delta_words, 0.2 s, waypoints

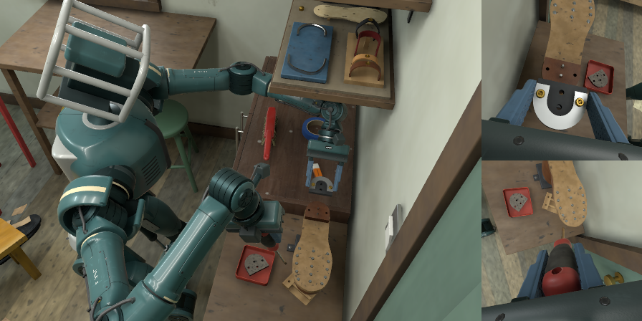R 57 762 452, 34 93 12, 93 -31 -20, 32. L 230 936 722, -15 71 -69, -98 0 21, 65. Base. Camera 1186, 0 76 65, 100 0 0

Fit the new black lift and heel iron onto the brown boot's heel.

R up 1 close 32 L left 1 down 2 near 6 close 10
